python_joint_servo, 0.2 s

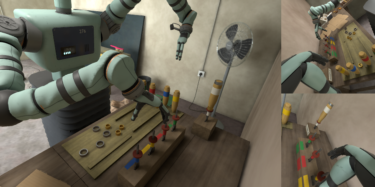R joints 61 32 -36 93 83 -91 43, 554 -43 180, -6 6 -100, 76 65 0, 81, tips 12 -11 103, 20 89 104, 5 89 106. L joints 140 30 139 104 38 101 2, 418 383 277, 0 0 -100, -42 91 0, 81, tips 13 10 103, 20 -89 104, 5 -89 105. Torso joints 252. Base. Camera 778 -379 491, -54 69 -48, 77 64 5
right.servo_j([1.067, 0.557, -0.628, 1.620, 1.449, -1.596, 0.743])
right.gripper.move(0.081)
right.move_thumb(0.012, -0.011, 0.103)
right.move_index(0.020, 0.089, 0.104)
right.move_middle(0.005, 0.089, 0.106)
left.servo_j([2.436, 0.524, 2.420, 1.809, 0.668, 1.762, 0.039])
left.gripper.move(0.081)
left.move_thumb(0.013, 0.010, 0.103)
left.move_index(0.020, -0.089, 0.104)
left.move_middle(0.005, -0.089, 0.105)
torso.move(0.252)
base.move(0.000, 0.000, 0.000)

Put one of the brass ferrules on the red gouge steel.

right.servo_j([1.066, 0.571, -0.638, 1.682, 1.445, -1.620, 0.798])
right.gripper.move(0.078)
right.move_thumb(0.012, -0.005, 0.104)
right.move_index(0.020, 0.080, 0.105)
right.move_middle(0.005, 0.084, 0.105)
